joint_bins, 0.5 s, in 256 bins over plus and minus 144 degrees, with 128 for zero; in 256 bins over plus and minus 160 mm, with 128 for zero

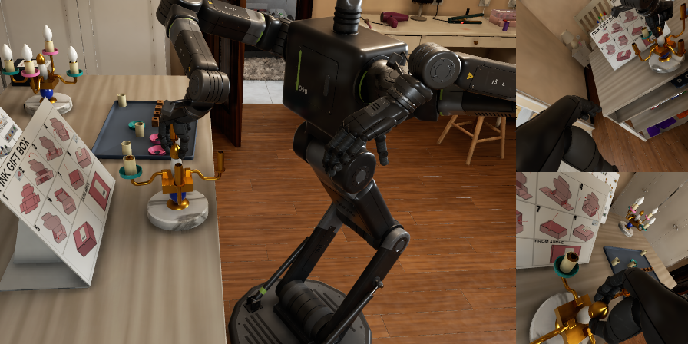R joints 110 10 -112 98 93 -104 156, 427 -76 1050, 0 0 -100, 27 -96 0, 25, tips 15 25 124, 24 64 125, 7 66 124, -10 43 56, -22 42 51. L joints 68 121 -39 140 116 -63 9, 237 342 1183, 0 0 -100, -94 34 -1, 96, tips 15 12 123, 21 -106 124, 4 -106 125, -13 -107 122, -28 -104 102. Torso joints 358. Base. Camera 857 911 1652, -48 -70 -52, -84 54 5

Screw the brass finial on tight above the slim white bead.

132 140 126 146 107 147 95 75 128 127 128 128 131 128 128 129 128 128 128 129 128 127 129 128 128 128 128 128 128 128 255 128 128 128 128 128 128 128 128 128 128 128 128 128 128 128 128 128 128 128
